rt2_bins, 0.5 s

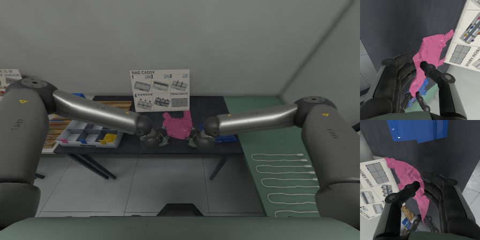R 532 -68 828, 62 13 -77, -78 0 -63, 0, tips 0 -8 145, 23 11 147, 0 8 146, -23 10 146. L 534 86 835, 62 -14 -77, 78 0 63, 0, tips 0 9 145, 23 -13 147, 0 -8 146, -23 -10 147. Base. Head 0 49. Camera 133 0 1431, 66 0 -75, 0 -100 0

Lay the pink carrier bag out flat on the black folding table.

0 91 128 91 127 109 129 255 128 128 128 128 128 128 128 128 128 128 128 128 90 127 90 129 108 126 255 128 128 128 128 128 128 128 128 128 128 128 128 128 128 128 128 128
